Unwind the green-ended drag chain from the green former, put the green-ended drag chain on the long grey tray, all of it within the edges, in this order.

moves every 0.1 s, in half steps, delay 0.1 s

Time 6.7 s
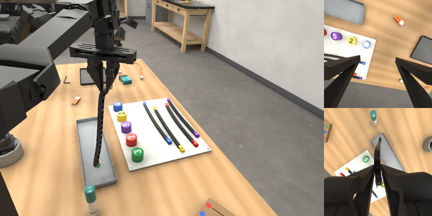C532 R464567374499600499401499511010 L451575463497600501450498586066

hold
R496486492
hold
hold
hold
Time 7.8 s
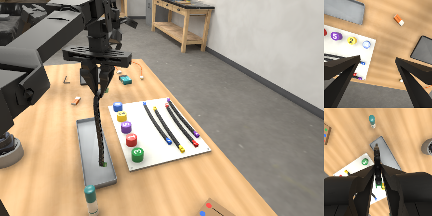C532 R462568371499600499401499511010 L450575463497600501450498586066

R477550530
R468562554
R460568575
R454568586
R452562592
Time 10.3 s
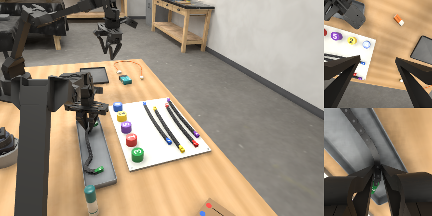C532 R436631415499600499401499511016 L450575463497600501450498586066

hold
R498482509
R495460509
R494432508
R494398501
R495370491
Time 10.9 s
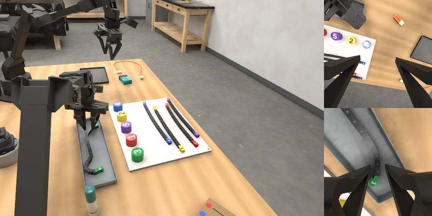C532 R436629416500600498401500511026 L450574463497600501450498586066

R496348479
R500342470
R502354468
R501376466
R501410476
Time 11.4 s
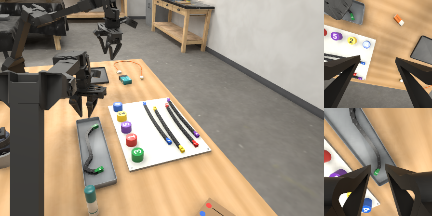C532 R436610411500600498401500511026 L450574463497600501450498586066

R499438484
hold
hold
hold
hold
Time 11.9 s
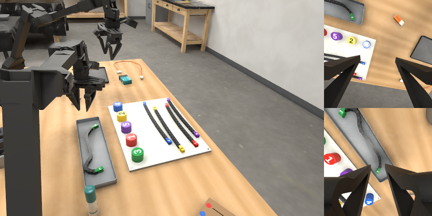C532 R436603408500600498401500511026 L450574463497600501450498586066

hold
hold
hold
hold
hold
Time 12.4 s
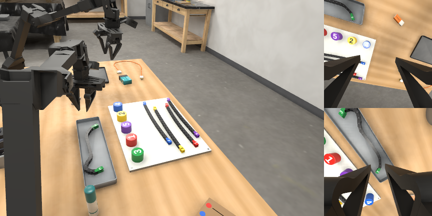C532 R436603408500600498401500511026 L450574463497600501450498586066

done
